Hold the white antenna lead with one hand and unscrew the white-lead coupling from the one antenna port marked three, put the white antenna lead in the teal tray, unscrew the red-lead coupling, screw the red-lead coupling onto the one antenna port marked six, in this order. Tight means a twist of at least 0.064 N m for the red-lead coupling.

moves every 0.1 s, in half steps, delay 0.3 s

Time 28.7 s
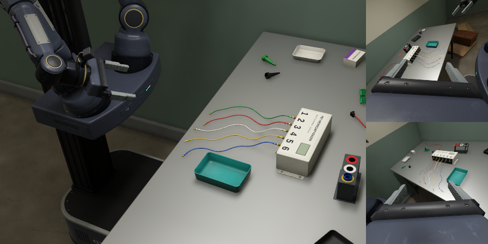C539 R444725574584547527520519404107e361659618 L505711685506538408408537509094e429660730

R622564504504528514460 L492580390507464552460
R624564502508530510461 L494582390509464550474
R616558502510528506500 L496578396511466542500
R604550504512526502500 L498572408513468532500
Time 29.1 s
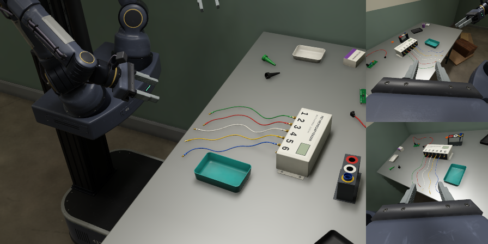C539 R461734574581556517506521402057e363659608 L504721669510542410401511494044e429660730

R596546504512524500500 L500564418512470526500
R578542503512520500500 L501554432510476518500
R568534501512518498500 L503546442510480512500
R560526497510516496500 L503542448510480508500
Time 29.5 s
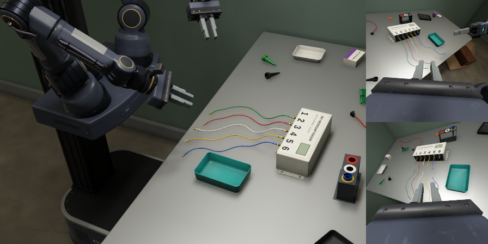C539 R487748575580559505485529405018e376664583 L503739646518554418407481468018e440661732

R560524499510516496500 L503540448510480506500
R576534501514518496500 L511552438514476504500
R600546502520522494500 L518566420518468498500
R612556504522524494500 L526578407520462490500
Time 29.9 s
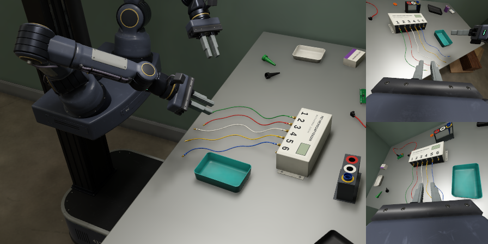C539 R501755574581558500474536410018e387678561 L504749634525561425415476453018e455663729

R608556506520522494500 L530578409518460482500
R594548510514516494500 L533572423516466478500
R580542512508510496500 L535566439514474480500
R572538517 L537564455510484486500
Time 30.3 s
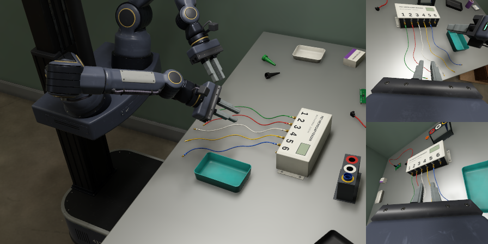C539 R521765575583556495463548421018e404698548 L508763617542569441428486433018e478670715

R568536519 L537564467506492496500
R562532517 L536560475
R554528515 L530550479502500502500
R540520511 L520538486502500502500
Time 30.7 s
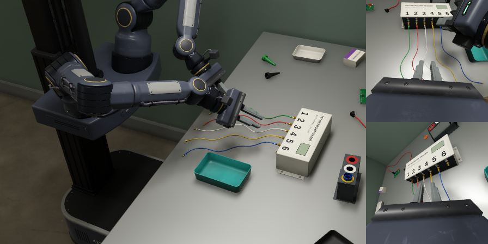C539 R536773576584555493459554426018e421714547 L514775606557568454438499422018e493684690

R526514508 L514524490
R512504506 L506512496
L502504500
hold
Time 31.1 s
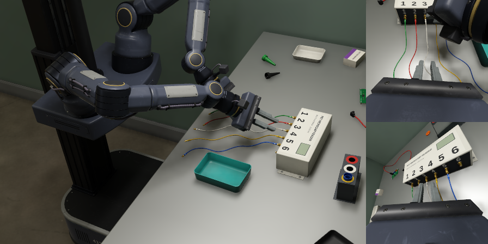C539 R548780579583555493459553426018e432721551 L521787601557569456439500421018e498692683

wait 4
R498496502 L498496502
hold
hold
hold
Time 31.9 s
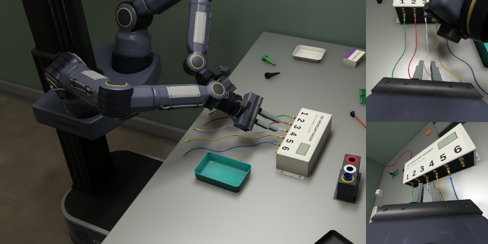C539 R549780579584554493459553426018e434722552 L521788601557569456439500421018e499694682

hold
L500504502
L502508502
L504510504
L504510504
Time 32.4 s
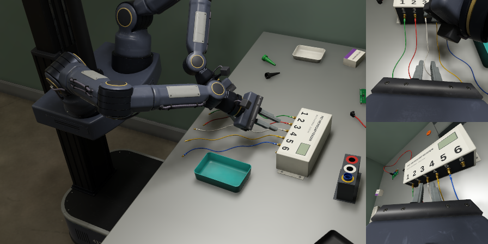C539 R549780580584554493459553426018e433722552 L521788601557569456439500421018e499694683

L502510504
L502510502
L500510500
L498510500
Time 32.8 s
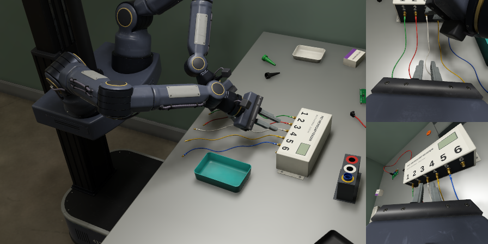C539 R549780580584554493459553426018e433722552 L522790601557569456439500421018e500695682

L498508502
L498506502
L498506502
L498506500
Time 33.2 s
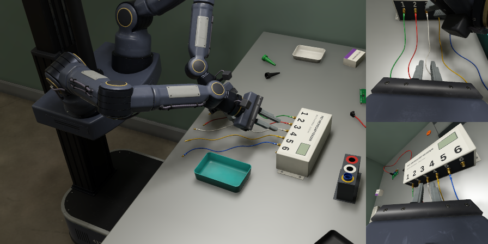C539 R549780580584554493459553426018e433722552 L522793601557569456439500421018e501697682

L500506500
L498498502
hold
hold
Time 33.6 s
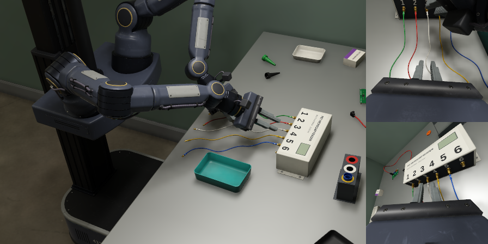C539 R549780580584554493459553426018e433722552 L522794601557569456439500421018e502698681

hold
L500498500
hold
L498500500500500500482
hold
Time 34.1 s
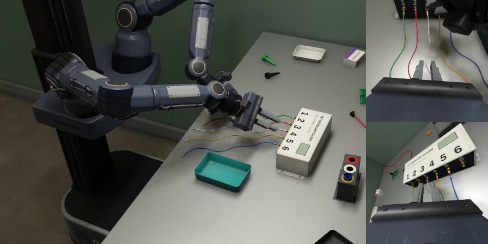C539 R549780580584554493459553426018e433722552 L522794601557569456439500421018e502698681

hold
hold
hold
hold
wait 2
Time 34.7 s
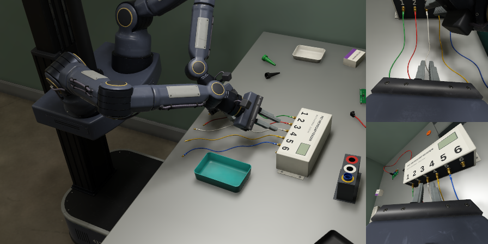C539 R549780580584554493459553426018e433722552 L522794601557569456439500421010e502698681

L500498502
L502494502
L504486502500502500500
R502500502 L506478502498506498500
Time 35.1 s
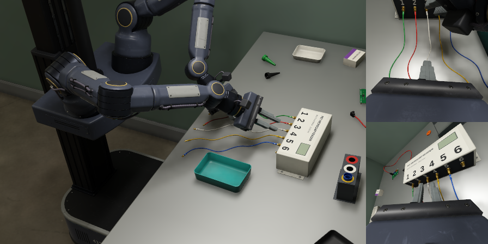C539 R549780580584554493459553426018e433722552 L522794601557569456439500421000e502698681

R506504502 L508476506494514496500
R512510500 L512478512492526492500
R518512500500498500500 L514480516490534490500
R520516500 L514482518488536490500
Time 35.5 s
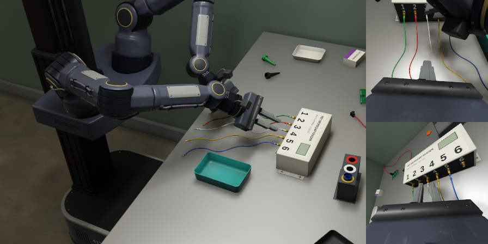C539 R550780580584554493459553426018e434722552 L523791601557569455438500422000e501696683

R520516500 L512486518488534490500
R520516500 L510490514490526492500
R518510500 L504494508494516496500
R510508500500498500500 L500496502
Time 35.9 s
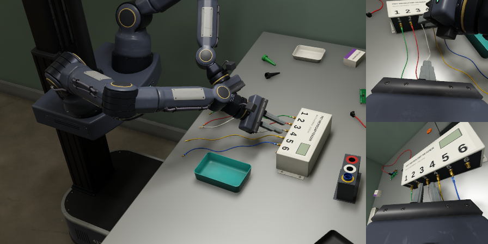C539 R554783579584555494460553426018e436724554 L526787604548561437421499439000e504697695

R504504498
hold
R500498502
R500498502500500500482
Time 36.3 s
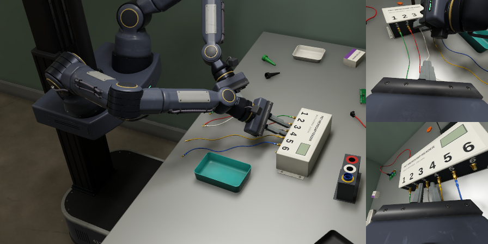C539 R557786579584555494460553425018e439726556 L528786605543558431415499447000e507700704

hold
hold
hold
hold
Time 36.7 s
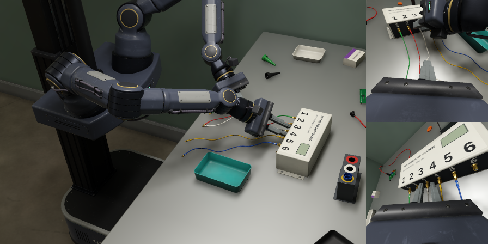C539 R558786579584555494460553425018e440726556 L528786605543558431415499447000e507700704

hold
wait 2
R498500502458500521500
R498500500421500540500e564432593
R498498500419500540500
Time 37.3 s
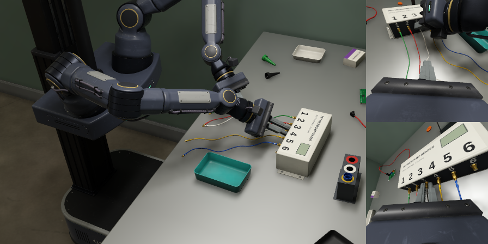C539 R557786579583555494460553425007e440726556 L528786605543558431415499447000e507700704

R498498500448498525500
R498496502476498512500
R498496502492498504500
R498496502498498500500
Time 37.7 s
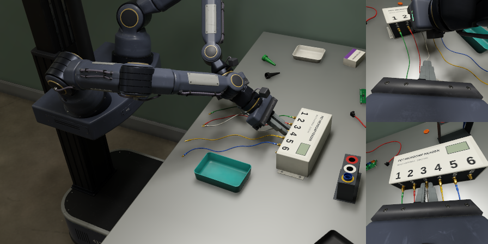C539 R557786578571564470452512413007e449717569 L528786606543558431415499447000e507700704

hold
R498496502500500500510
R498496502500500500504
hold
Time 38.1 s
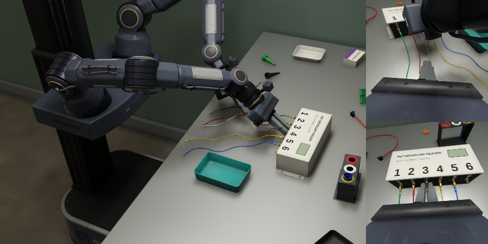C539 R557786578567565464453500412007e451716573 L528786605543558431415499447000e507700704

hold
hold
R498500498
hold
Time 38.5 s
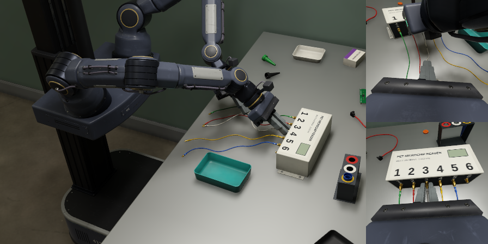C539 R557786579567565464453499412016e451716573 L528786605543558431415499447000e507700704

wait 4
R496500500
hold
hold
hold
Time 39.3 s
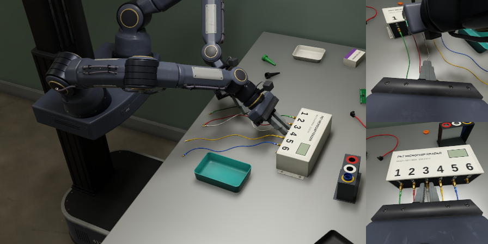C539 R557786579567565464453499412011e451716573 L528786605543558431415499447000e507700704

R494500494508500494500
R490502488516500490500
R490516488514500494500
R494526494
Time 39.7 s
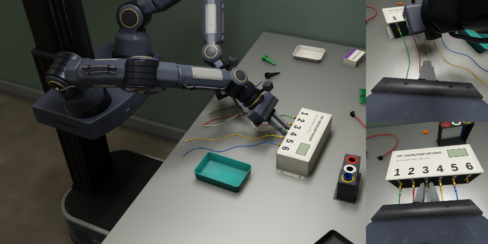C539 R557786579567565464453500412011e451716573 L528786605543558431415499447000e507700704

R500526506
R506510514
R506480516
R500462504
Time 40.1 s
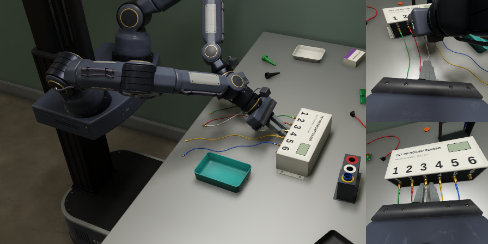C539 R557790578570564470454509412012e449717569 L528786606543558431415499447000e507700704

R494464488
R490476480
R490516484
R494536492
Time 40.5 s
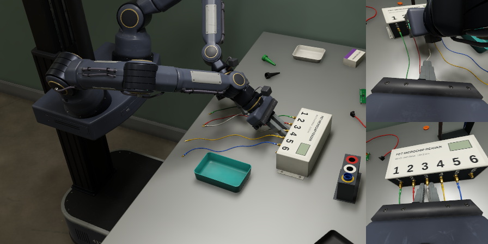C539 R557787579569565469453508412012e450717571 L528786605543558431415499447000e507700704

R502532504
R506510514
R506482516
R500464504
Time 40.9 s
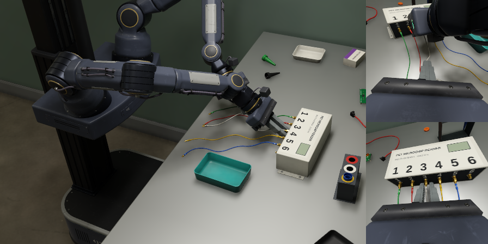C539 R556789579570564470454509412012e449717569 L528786606543558431415499447000e507700704

R494464488
R492474480
R490518484
R496536492
